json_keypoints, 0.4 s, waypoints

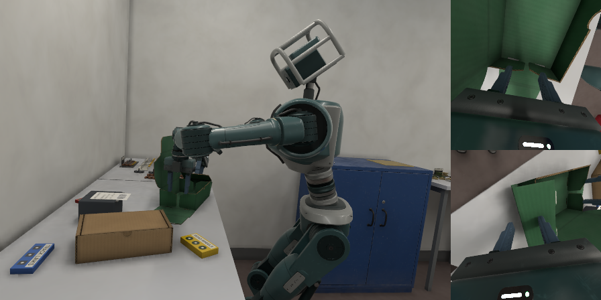R 484 -162 77, -3 58 -81, -5 81 58, 50. L 474 103 78, 2 -2 -100, -100 -6 -2, 55. Base. Camera 71 1118 379, 22 -97 -12, -97 -23 8
{"right": {"points": [487.9, -231.4, 174.4, 485.6, -190.2, 56.5, 482.3, -133.7, 96.8]}, "left": {"points": [471.5, 105.0, 197.8, 436.8, 100.7, 77.0, 511.5, 104.9, 78.6]}, "base": [0.0, 0.0, 0.000]}

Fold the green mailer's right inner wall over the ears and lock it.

{"right": {"points": [484.0, -157.0, 182.7, 482.7, -141.7, 58.3, 478.8, -76.0, 87.2]}, "left": {"points": [472.1, 105.7, 187.1, 435.3, 101.9, 66.8, 511.2, 106.3, 67.5]}}
